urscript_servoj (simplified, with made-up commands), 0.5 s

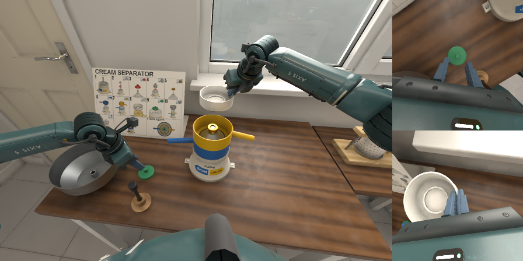R joints 88 20 -79 68 -111 69 27, 667 -63 234, 51 21 -84, 39 -92 0, 5. L joints 64 70 -79 120 -107 64 7, 417 249 82, 24 -23 -94, -70 -71 -1, 38. Torso joints 337. Base. Camera 112 9 532, 73 9 -67, 12 -99 0
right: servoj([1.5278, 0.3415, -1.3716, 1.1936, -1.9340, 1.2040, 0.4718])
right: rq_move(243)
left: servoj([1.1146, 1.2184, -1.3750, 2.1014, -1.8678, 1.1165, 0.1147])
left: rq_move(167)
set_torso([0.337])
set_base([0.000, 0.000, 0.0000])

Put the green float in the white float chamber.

right: servoj([1.5742, 0.5024, -1.3413, 1.6129, -1.9081, 1.3376, 0.6573])
right: rq_move(255)
left: servoj([1.1114, 1.2174, -1.3771, 2.0998, -1.8720, 1.1126, 0.1151])
set_torso([0.339])
